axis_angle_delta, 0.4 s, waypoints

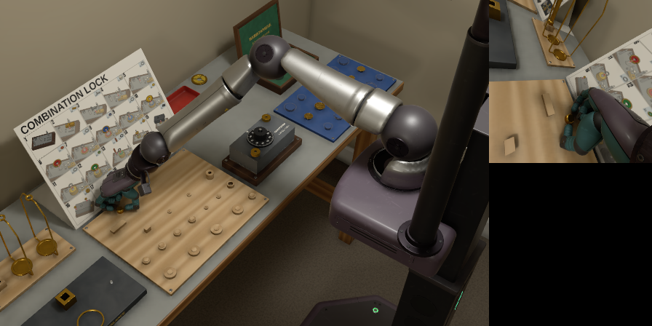R 659 309 1, 0 0 -100, 76 64 0, 16, tips 17 25 106, 17 68 107, 6 44 74, -10 40 67, -21 40 59. Base. Camera -231 985 1272, 41 -57 -71, -81 -59 0

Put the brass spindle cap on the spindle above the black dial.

position: 0.0 -0.1 -0.5; rotation: 0.54 -0.71 -0.45 0.1; gripper: 1.6; thumb: 0.0 0.0 0.0; index: 0.0 0.0 0.0; middle: 0.0 0.0 0.0; ring: 0.0 0.0 0.0; little: 0.0 0.0 0.0
base: 0.0 0.0 0.0
